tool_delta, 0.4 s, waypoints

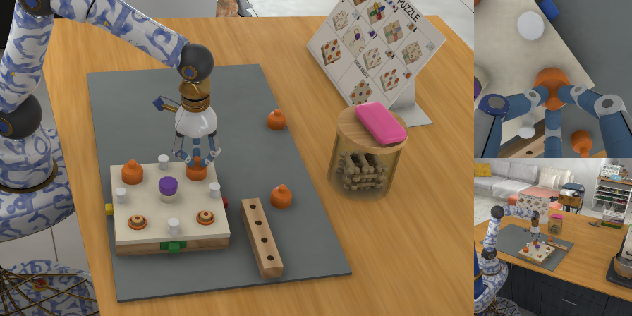R 5 1051 1245, 7 100 4, 84 -7 54, 13, tips 0 -14 147, 12 7 147, -14 8 146. Base. Camera 1152, 6 64 77, 100 -9 0

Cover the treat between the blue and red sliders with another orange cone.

R500501501502500501498i500500500m500500500 B500500500
